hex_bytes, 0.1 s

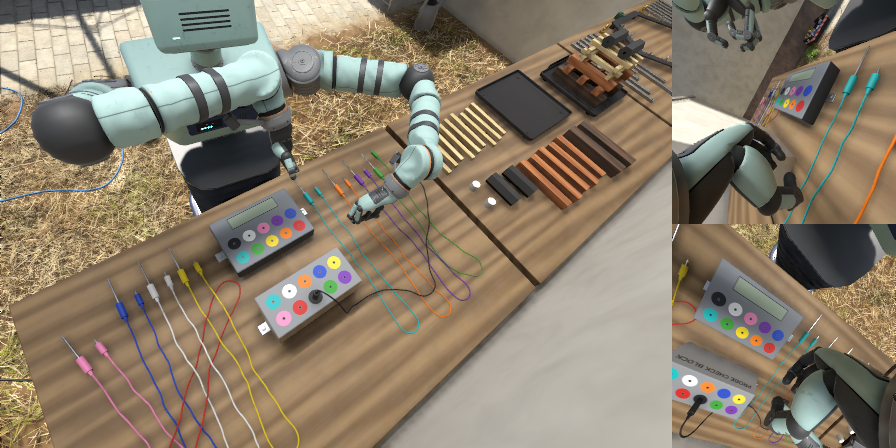R -13 549 388, 45 40 -80, 5 88 47, 11, tips 14 23 91, 15 56 92, 5 37 63. L 160 674 367, -1 98 -22, 92 9 38, 10, tips 14 -23 90, 14 -56 92, 5 -36 62. Base. Camera 1584, 12 88 46, 99 -14 0

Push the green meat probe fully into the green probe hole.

800800800800800800DF48008008008008008008008008008AE90782E7E4973782E10800800800800800800800800800800800800
